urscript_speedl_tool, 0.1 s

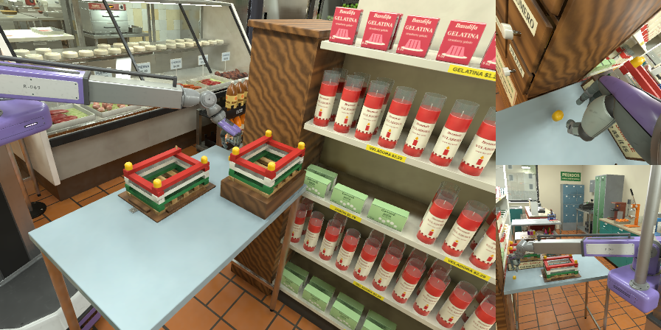R -17 581 1145, 0 100 0, 99 0 -13, 18, tips 15 22 122, 15 73 123, 6 36 86, -9 31 78, -18 32 70. Base. Camera 656, 5 50 86, 100 -9 0

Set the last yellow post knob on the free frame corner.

speedl(in_tool([0.011, 0.005, 0.010, 0.00, 0.00, 0.00]), a=5)
rq_move(206)
set_thumb([0.000, 0.000, 0.000])
set_index([0.000, 0.000, 0.000])
set_middle([0.000, 0.000, 0.000])
set_ring([0.000, 0.000, 0.000])
set_little([0.000, 0.000, 0.000])
set_base([0.000, 0.000, 0.00])
